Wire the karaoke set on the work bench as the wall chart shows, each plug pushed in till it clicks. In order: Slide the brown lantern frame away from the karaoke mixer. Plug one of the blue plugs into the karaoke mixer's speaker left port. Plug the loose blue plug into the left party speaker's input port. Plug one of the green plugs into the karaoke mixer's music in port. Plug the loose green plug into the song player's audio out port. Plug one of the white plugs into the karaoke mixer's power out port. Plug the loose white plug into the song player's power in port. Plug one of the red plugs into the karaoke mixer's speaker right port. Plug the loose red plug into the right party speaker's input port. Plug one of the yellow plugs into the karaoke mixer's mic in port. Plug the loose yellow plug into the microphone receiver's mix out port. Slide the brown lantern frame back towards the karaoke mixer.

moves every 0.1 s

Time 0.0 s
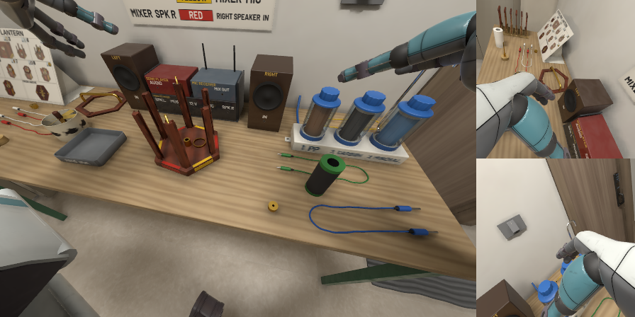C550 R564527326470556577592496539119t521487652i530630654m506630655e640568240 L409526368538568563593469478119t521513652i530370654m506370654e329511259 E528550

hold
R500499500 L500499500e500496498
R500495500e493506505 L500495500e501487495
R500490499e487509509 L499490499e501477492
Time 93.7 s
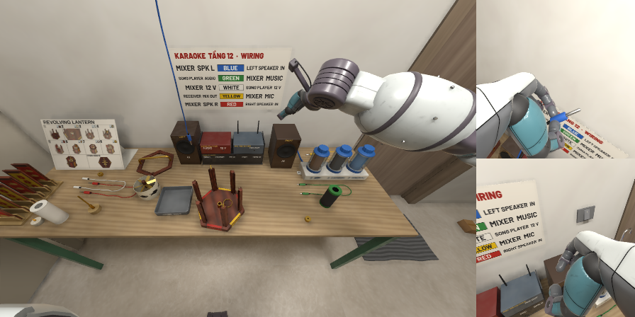C545 R544577387456582537564500577015t524534633i526582635m508555593e649558291 L458480387562558553565500424000t525457633i529430635m509444579e355488273 E500545

hold
hold
hold
Lt504487494i501515491
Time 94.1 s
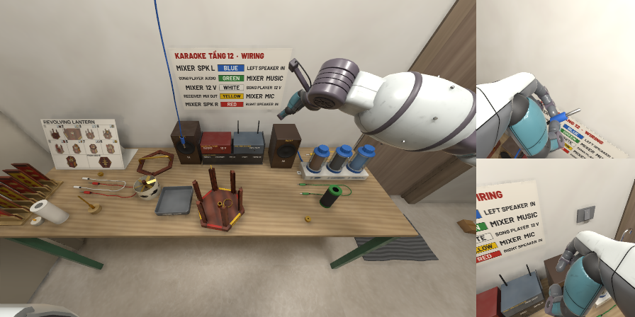C545 R544577387456582537564500577015t524534633i526582635m508555593e650558291 L458480387562558553565500424000t525457633i529430635m509444579e355488273 E500545

hold
hold
Lt504486494i498515490
hold
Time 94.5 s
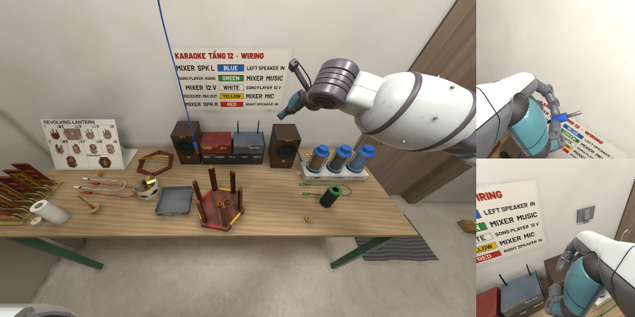C545 R544577387456582537564500577015t524534633i526582635m508555593e650558291 L458480387562558553565500424000t526457633i531430635m509444579e355488273 E500545

hold
Li503513492
hold
L500500500
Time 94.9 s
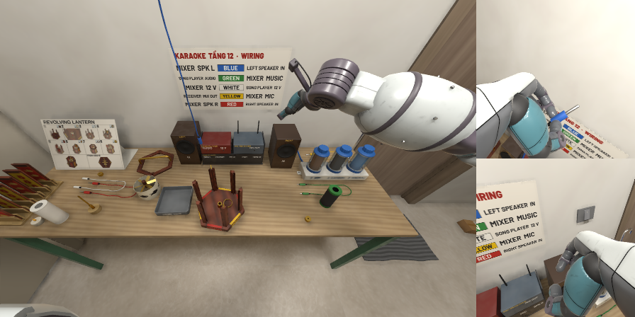C545 R544577387456582537564500577015t524534633i526582635m508555593e650558291 L458480387562558553565500424000t527458633i528430635m509444579e355488273 E500545

hold
hold
hold
hold
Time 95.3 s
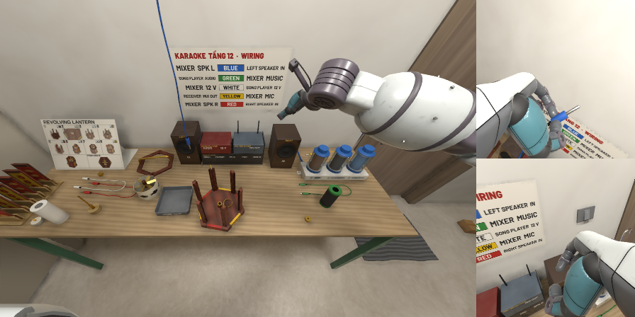C545 R544577387456582537564500577015t524534633i526582635m508555593e650558291 L458480387562558553565500424000t527458633i529430635m509444579e355488273 E500545

hold
hold
hold
hold
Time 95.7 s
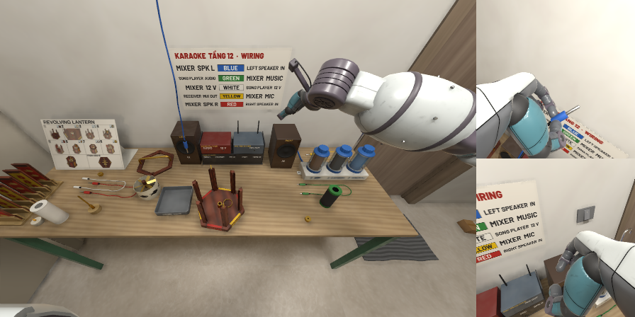C545 R544577387456582537564500577015t524534633i526582635m508555593e650558291 L458480387562558553565500424000t527458633i529430635m509444579e355488273 E500545

R502512496498499503500 L512500500498499502500
R505524492496498506500 L526501500496499504500
R509538488493498509500 L545502501494498506500e534471522
R513545486492497511500 L556502502493498508500e545464526
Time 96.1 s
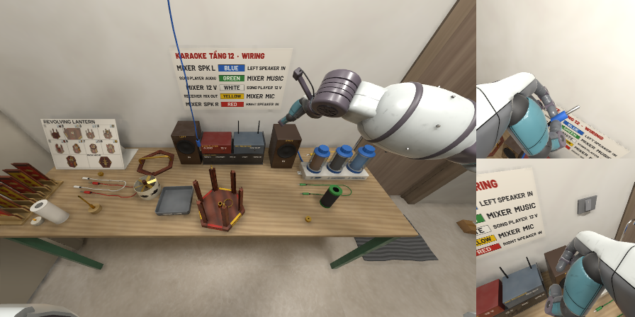C545 R546586384450581532562508578015t524534633i526582635m508555593e654561286 L466481387559563551566499425000t527457633i529430635m509444579e363482278 E500545

R513550484491497512500 L562502501492497509500e555460528
R512551484491497513500 L562502501491497509500e560462527
R510551483491497513500 L560503501491497509500e564465526
R510552484491496512500 L559503502491497509500e566470525
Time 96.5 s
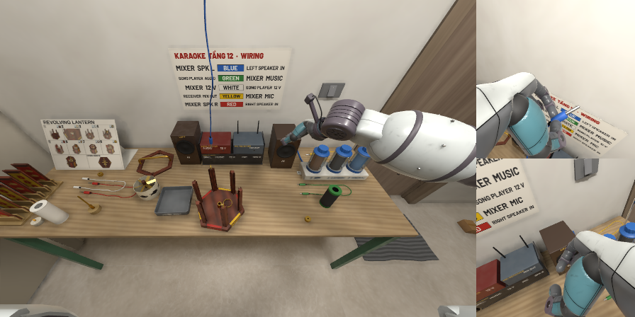C545 R549606377436574519556528578015t524534633i526582635m508555593e659565273 L490482387549575545569498428000t527457633i529430635m509444579e385467289 E500545

R510548485491496512500 L560500501492497509500e567473521
R510550484491497512500 L561502501492497509500e571476519
R511553483491497513500 L561507502491497509500e573484521
R511552484491497513500 L561503501492497509500e574487517
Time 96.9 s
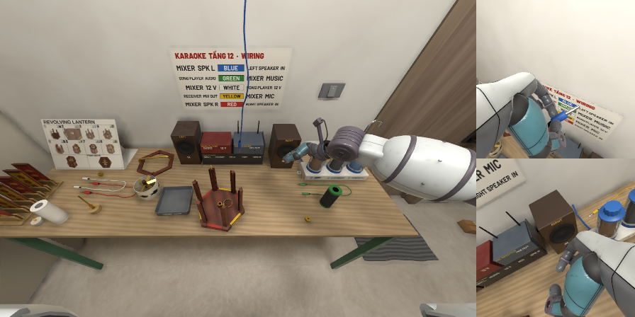C545 R552626370424564507546546576015t524534633i526582635m508555593e663568264 L513484388537585537572498431000t527457633i529430635m509444579e413458298 E500545

R511551485491497512500 L560503501492497509500e577491515
R510551484491497512500 L559506502492497509500e578495512
R510552483491497512500 L556513502492497508500e574502511
R510549485492497512500 L553519502493498507500e568507510
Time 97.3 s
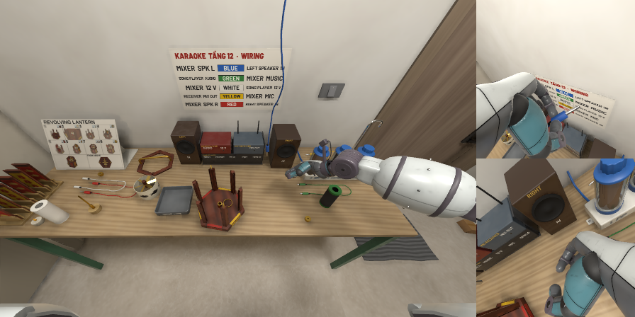C545 R555646364414551496533562571015t524534633i526582635m508555593e663572260 L537487388525593527575499434000t527457633i529430635m509444579e444457303 E500545

R508541487493497510500 L545528501494498507500e555513512
R505529491495498507500e499506498 L535537501495498506500e540526521
R502514496e498504500 L523542501497499504500t501486493i501514491e521535529
L513549502e507535529
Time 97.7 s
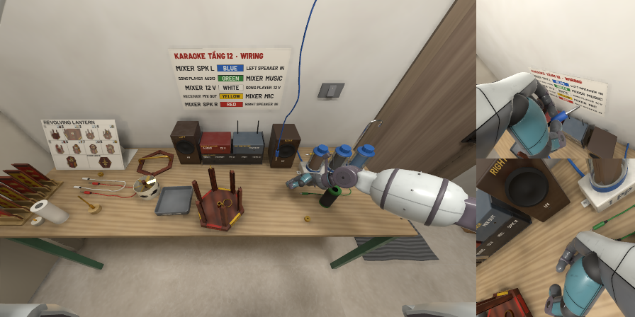C545 R557658360409541490524570567015t524534633i526582635m508555593e662575259 L551500389517596521577500436000t527458633i528430635m509444579e461466311 E500545

R498501500499500500500 L505549501499500500500e499524520
L501546499e494521517
R500500499500500500500 L500547498e493523518
R501501499 L501549499
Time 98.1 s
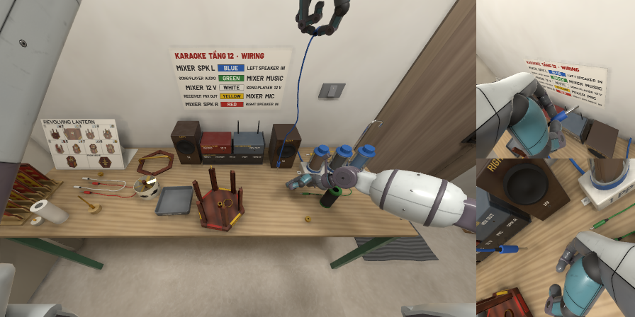C545 R558659359409541490524571566015t524534633i526582635m508555593e663576259 L553520389517597520577500436000t527458633i527430635m509444579e460476319 E500545

L501548500
L499548501
L494549501499499500500e494518511
L488548502500498500500e490516510
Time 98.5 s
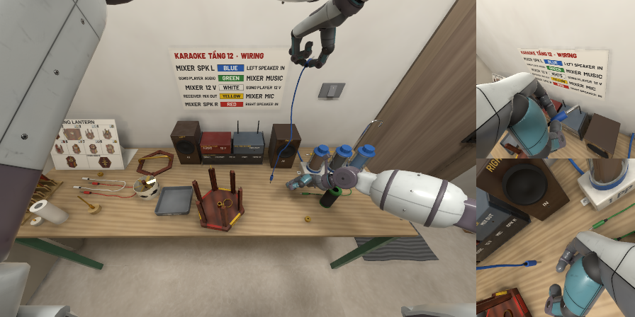C545 R558659359409541490524571567015t524534633i526582635m508555593e663576258 L553540389517597520577500436000t527458633i527430635m509444579e457484324 E500545

L477545503500497500500e483515510
L467544505500495500500e475518511
L460539507500494500500e471516509
L457537508500494500500e469514506
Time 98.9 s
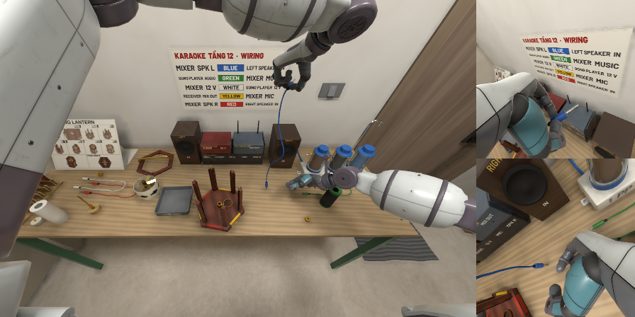C545 R558658359409541490524570567015t524534633i526582635m508555593e663575258 L541557390516596521581500441000t527458633i527430635m509444579e448490328 E500545

L456540508499494500500e469516507
L457539507499493499500e466524509
L458540506498493499500e465529509
L459540507497493498500t500486494e466527506
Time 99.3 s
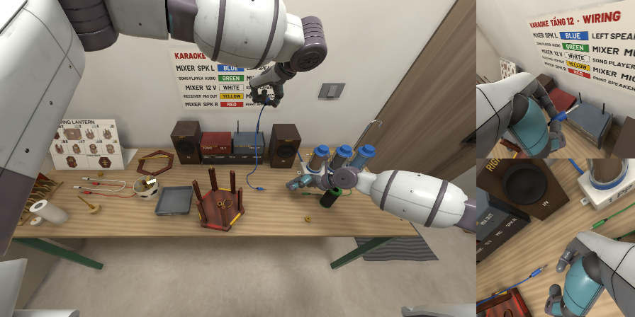C545 R558659359409541490524571567015t524534633i526582635m508555593e663575258 L524573393515597521586498449000t527458633i527430635m509444579e434500331 E500545

L459540507497493497500e467523503
L459543506496493496500e466524502
L460544505496494495500e465526501
L461542505496494494500e465526499
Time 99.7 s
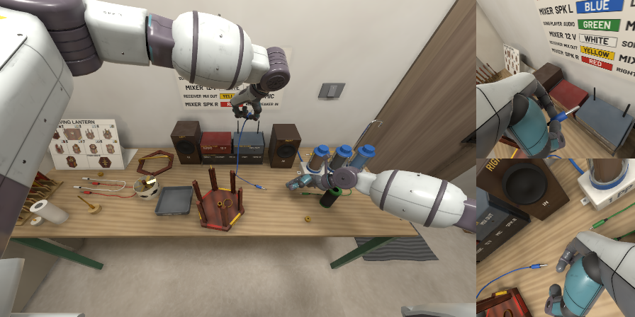C545 R558659359409541490524571567015t524534633i526582635m508555593e663576258 L508590396519597518590491457000t526457633i527430635m509444579e421509332 E500545

L461544505495493494500e465527498
L461545505494493494500e466529497
L461545505495493494500e467529495
L461543505495493493500e467527493
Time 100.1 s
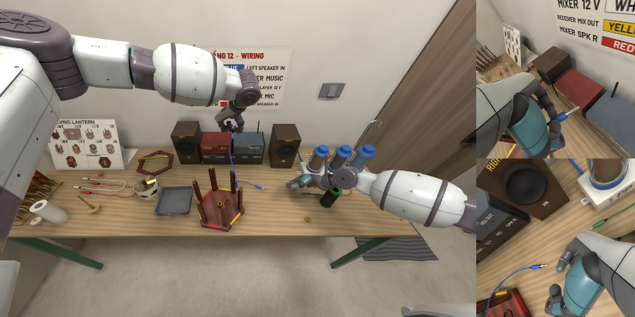C545 R558658359409541490524571567015t524534633i526582635m508555593e663575258 L492608398525596513592480467000t526457633i527430635m509444579e407521331 E500545

L461544504495493493500e468527492
L461546504495493493500e469529492
L461544505495493494500e471528490
L461544505495493494500e473527489
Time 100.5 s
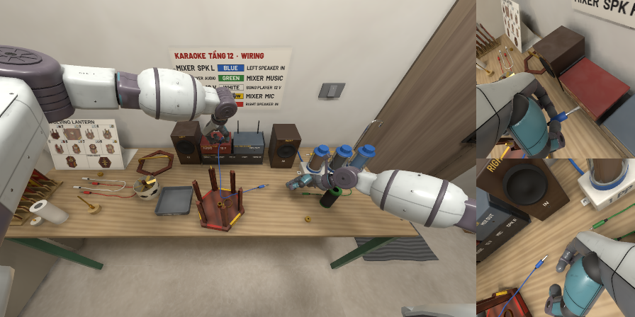C545 R558658359409541490524571567015t524534633i526582635m508555593e663575258 L477626399533594509592469478000t526457633i527430635m509444579e395532328 E500545

L462544504495494493500e475526488
L462546503496494493500e476527488
L465546501496493494500e480527489
L470547498497493495500e484527491
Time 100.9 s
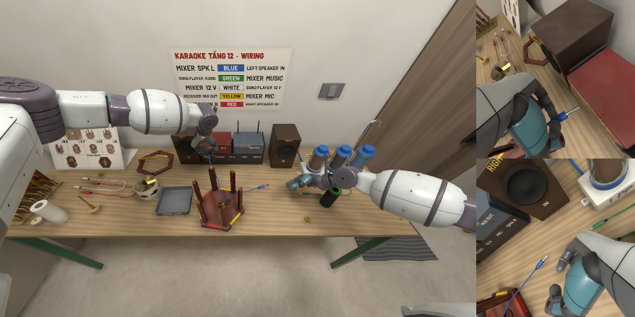C545 R558659359409541490524571567015t524534633i526582635m508555593e663576259 L462644401541591506591460488000t526457633i527430635m509444579e386543323 E500545

L477548495497494496500e488526492
L482548491498495497500e491525493
L488547487499495498500e495524495
L493545485500495499500e498522496
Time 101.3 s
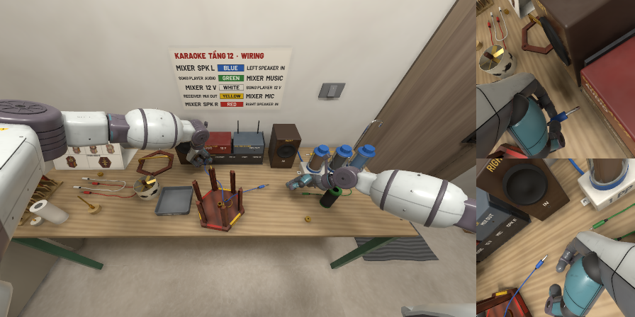C545 R558658359409541490524571567015t524534633i526582635m508555593e663575258 L455663397545589507589455497000t526457633i527430635m509444579e383553320 E500545

L497538486500496500500e500519498
L499527489e501514498
L501514494500499500500e501507499
hold
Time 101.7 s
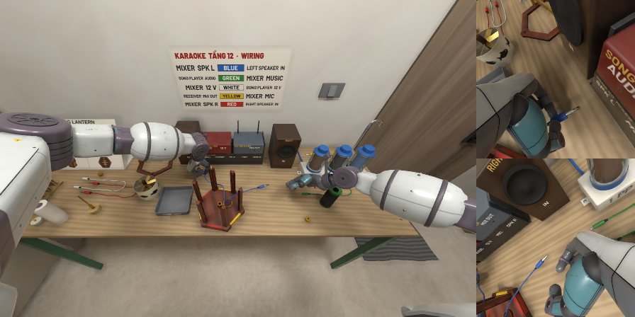C545 R558658359409541490524570567015t524534633i526582635m508555593e663575258 L454675393545589508589455500000t526457633i527430635m509444579e383560320 E500545

L500501500
hold
hold
L500500500501500500500
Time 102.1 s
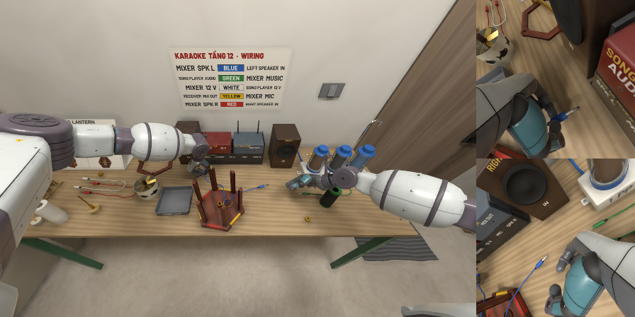C545 R558659359409541490524571567015t524534633i526582635m508555593e663576258 L454676393545589508589455500000t526457633i527430635m509444579e383560320 E500545

hold
L500500504
L500499514502499500500
L500499522503499500500
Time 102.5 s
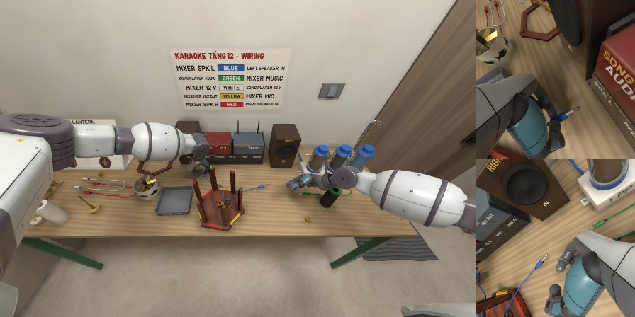C545 R558658359409541490524571567015t524534633i526582635m508555593e663576259 L454676396545589510589455500000t526457633i527430635m509444579e384560321 E500545

L500500525503499500500
L500500520
L500500510
hold
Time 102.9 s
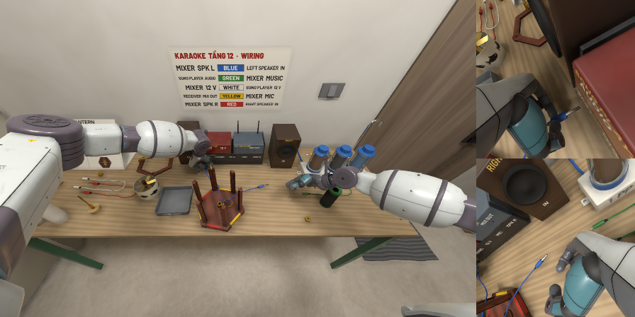C545 R558659359409541490524571567015t524534633i526582635m508555593e663576258 L454675403545588512589455500000t526457633i527430635m509444579e387562322 E500545

L500500500
hold
hold
L500500504e503497502
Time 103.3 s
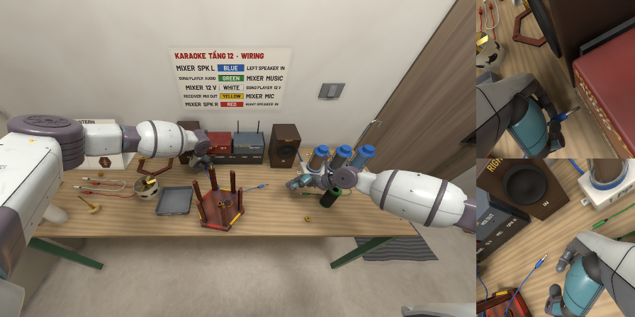C545 R558658359409541490524571567015t524534633i526582635m508555593e663576259 L454675403545588512589455500000t526457633i527430635m509444579e387562322 E500545

L501499507
L501498508
L500499506
L499500506t500486494
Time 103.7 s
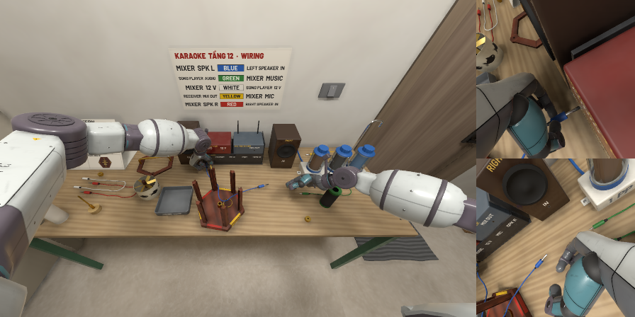C545 R558659359409541490524571567015t524534633i526582635m508555593e663576258 L454675406545588512589455500000t526457633i527430635m509444579e389561323 E500545

L500500506
hold
hold
hold
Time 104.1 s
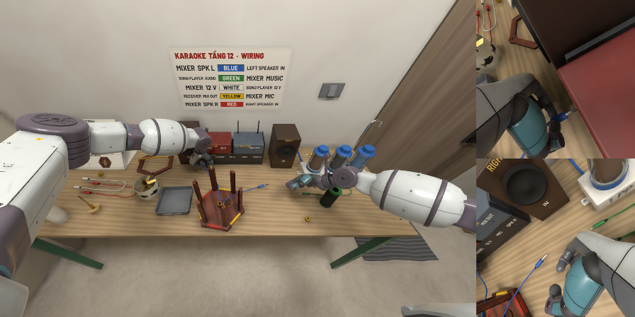C545 R558659359409541490524571567015t524534633i526582635m508555593e663576258 L454675408545588512589455500000t525457633i527430635m509444579e390562324 E500545

L500500505
L500500509
L500500511
L500499512
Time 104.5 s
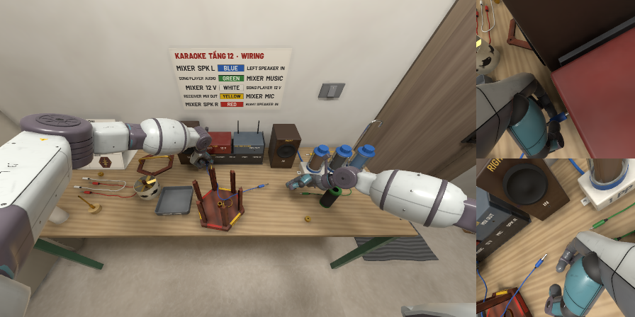C545 R558658359409541490524571567015t524534633i526582635m508555593e663576259 L454675410545588512589455500000t524457633i527430635m509444579e391563325 E500545

L500499514
L501501513
L501500515
L501500516
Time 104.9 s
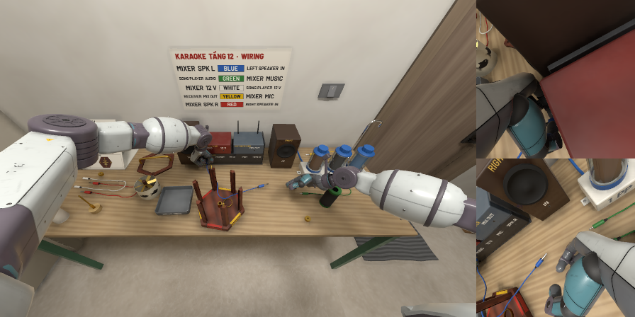C545 R558658360409541490524570567015t524534633i526582635m508555593e663576259 L454675415545588513589455500000t522457632i527429635m509444579e394564326 E500545

hold
hold
L500500506
hold
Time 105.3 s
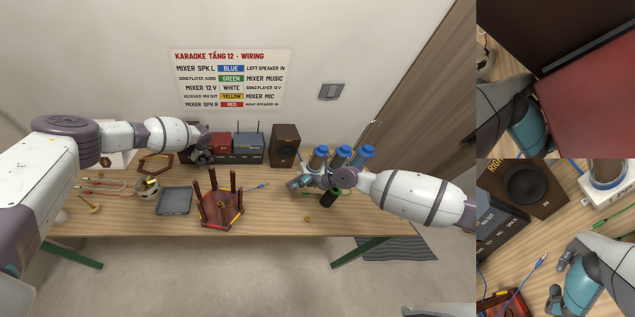C545 R558658360409541490524570567015t524534633i526582635m508555593e663576259 L454675415545588513589455500000t522457632i527429635m509444579e395564326 E500545

hold
L500501508e505497503
L500501509
hold
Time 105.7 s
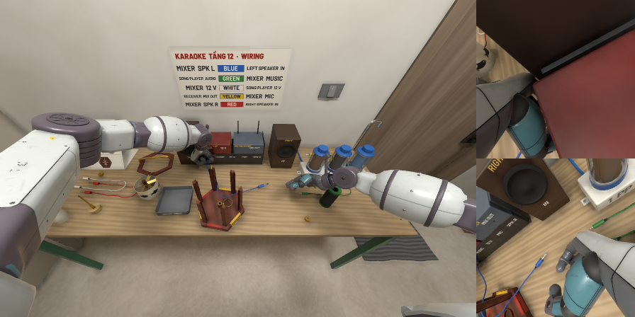C545 R558658360409541490524570567015t524534633i526582635m508555593e663576259 L454675416545588513589455500000t521457632i527430635m509444579e395563327 E500545

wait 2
L500500506t505490495i502511494
L500500504t505492497i502509496
L501500502500500500500t504494497i501507496
L501500501t504495498i501506497
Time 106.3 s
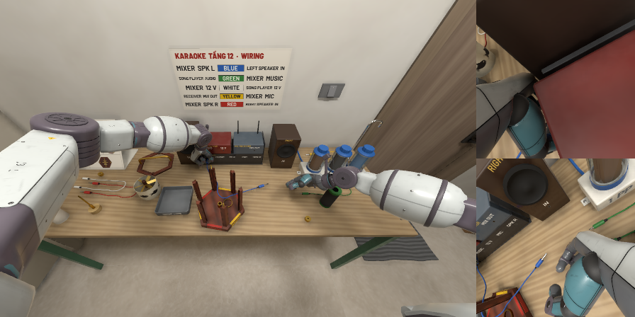C545 R558658359409541490524570567015t524534633i526582635m508555593e663576259 L454675415545588513589455500000t521457632i527429635m509444579e395563326 E500545

L501500499t503496498i501505497
L501500498t503496499i501505498
L501500498t502497499i501504498
hold
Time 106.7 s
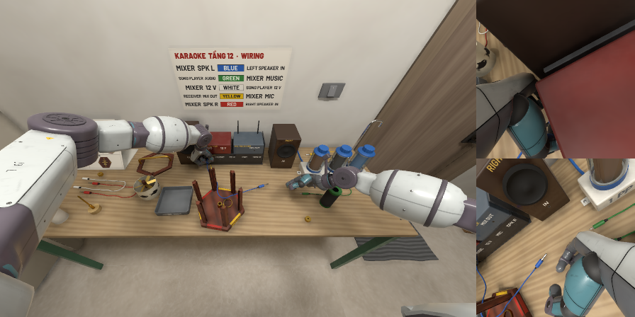C545 R558659359409541490524571567015t524534633i526582635m508555593e663576258 L454675414545588513589455500001t523458633i527429635m509444579e394563326 E500545

hold
Lt500498499i500502499
Lt499500500i499500500
Lt500501500i500499500
hold
Lt500501500i500499500
Lt500502500i500499500
Lt500506501i499495500m500500501
Lt501510501i499489499m500501506
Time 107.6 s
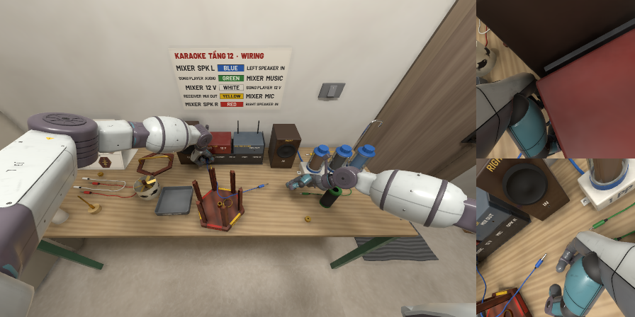C545 R558659359409541490524571567015t524534633i526582635m508555593e663576258 L454675414545588513589455500006t523461633i527426635m509444579e394563326 E500545

Lt501506501i499490500m500500507
Lt501502500i499495500m500500507
Lm500500507
Lm500501506
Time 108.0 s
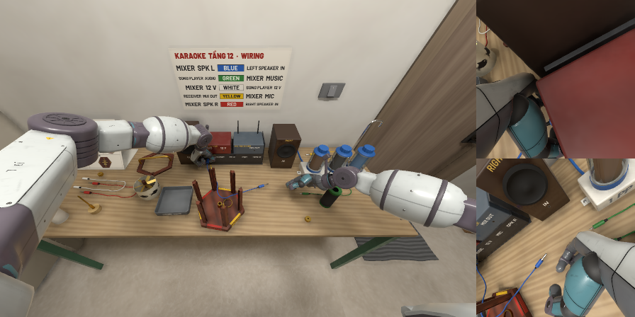C545 R558658359409541490524571567015t524534633i526582635m508555593e663576258 L454675414545588513589455500016t524467633i526417635m509445588e394563326 E500545

Lm500501505
hold
L498496499
L494490496
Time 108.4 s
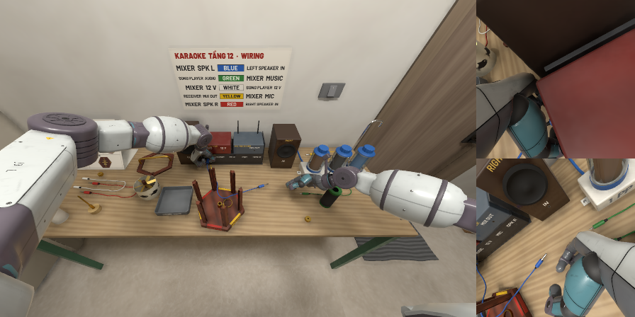C545 R558659359409541490524571567015t524534633i526582635m508555593e663576258 L454675414545588513589455500015t524467633i526417635m509446593e393562326 E500545

L491484489
L491483480
L493486473e477486489
L495490469e478487488
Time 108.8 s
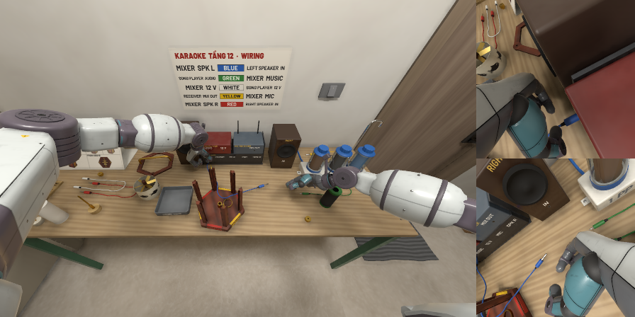C545 R558658359409541490524571567015t524534633i526582635m508555593e663576258 L451668407545588514589455500015t524467633i526417635m509446593e386558322 E500545

L497493470e481490489
L497495476
L498497485499501500500
L500499493
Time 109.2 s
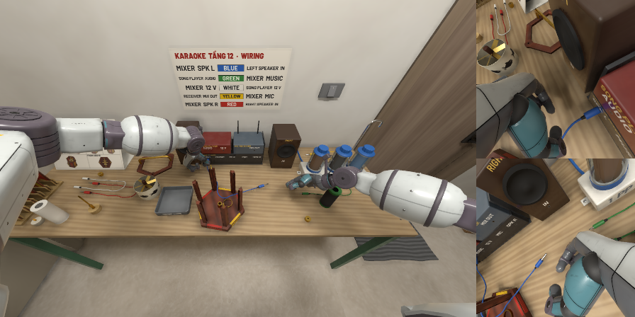C545 R558659359409541490524571567015t524534633i526582635m508555593e663576259 L450666397545588513589455500015t524467633i526417635m509446593e379555318 E500545

hold
hold
hold
R502488502502501497500 L500489500
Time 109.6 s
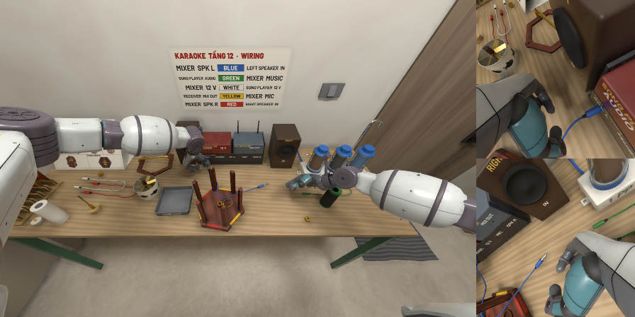C545 R558659359409541490524571567015t524534633i526582635m508555593e663576258 L450666396545588513589455500015t524467633i526417635m509446593e379555318 E500545

R504475505504502495500 L500476500
R506458508507502492500 L501459500e493478497
R507451509508502489500 L504453498500502501500e494474497
R508445511509503488500 L514450496501505502500e499473500
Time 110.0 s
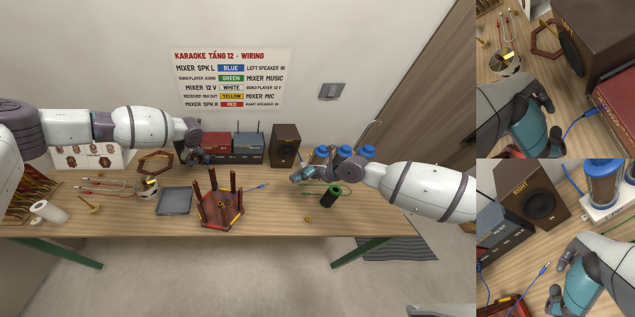C545 R560645362414550496533562571015t524534633i526582635m508555593e665569256 L451652396545588513589455499015t524467633i526417635m509446593e376547316 E500545

R509443512509503488500 L524452495502507504500e505474504
R508444511508503488500 L536463492503511506500e514478510
R508444512509503487500 L546474490504514507500e523483515
R508443513509503487500 L552486488505516507500e530487519
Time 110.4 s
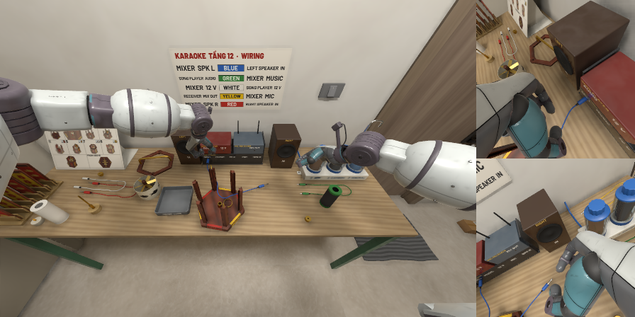C545 R564622368424564507546546576015t524534633i526582635m508555593e667561255 L463637393540591511591462484015t524467633i526417635m509446593e381539320 E500545

R508443512509503488500 L553495487505517508500e534492521
R508444511509503488500 L553503485505517508500e537496521
R507442512509503488500 L554502486506516507500e540496520
R507442512509503488500 L554502486506516507500e543496519
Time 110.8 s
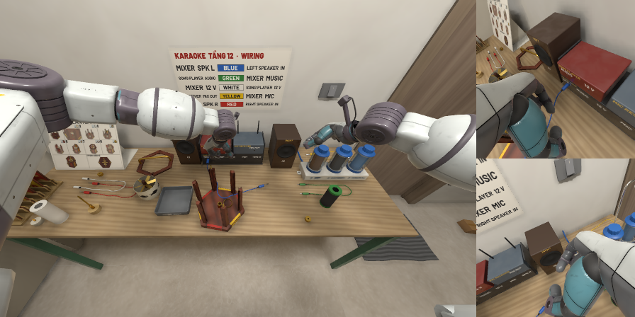C545 R568600373436574520556527578015t524534633i526582635m508555593e667556256 L484636387532594510588474461015t524467633i526417635m509446593e396536328 E500545

R507445511509503488500 L553505486505517508500e545499519
R507447511509503488500 L552506486505517508500e545500517
R506449511509503488500 L551506487506517507500e545500515
R505459509507502491500 L547512487506516506500e544503512
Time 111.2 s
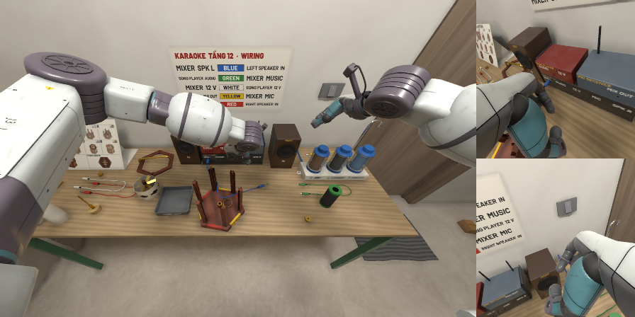C545 R572578378450580532562508578015t524534633i526582635m508555593e666552261 L505638382524597510579487440015t524467633i526417635m509446593e414535335 E500545

R503471506505502493500 L543520487505516506500e541508511
R502484504 L537527489504516505500e534516508
L531534490504516504500e521534505
R500500501 L522541492503515503500e506550500
